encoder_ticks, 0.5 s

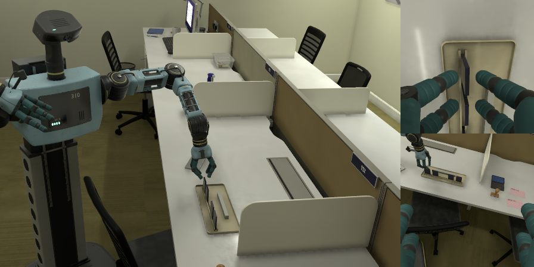R joints 60 61 -8 119 -67 89 -106, 401 -183 1258, 36 74 -57, 93 -33 16, 112, tips 19 -66 131, 19 66 131, -19 66 131, -19 -66 131. L joints 60 93 -82 113 74 -64 -96, 389 454 843, 13 9 -99, 51 85 15, 17, tips 19 16 131, 19 -17 131, -19 -17 131, -19 17 131. Torso joints 687. Base. Camera 1592 -606 1790, -69 59 -43, 64 77 4
2735,2738,1951,3403,1289,3065,845,112,19,-66,131,19,66,131,-19,66,131,-19,-66,131,2729,3104,1117,3332,2888,1315,954,17,19,16,131,19,-17,131,-19,-17,131,-19,17,131,687,0,0,2048

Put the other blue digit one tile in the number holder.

2734,2738,1953,3404,1289,3065,846,112,19,-66,131,19,66,131,-19,66,131,-19,-66,131,2719,3026,1118,3194,2995,1275,854,14,19,15,131,19,-15,131,-19,-15,131,-19,15,131,687,0,0,2048
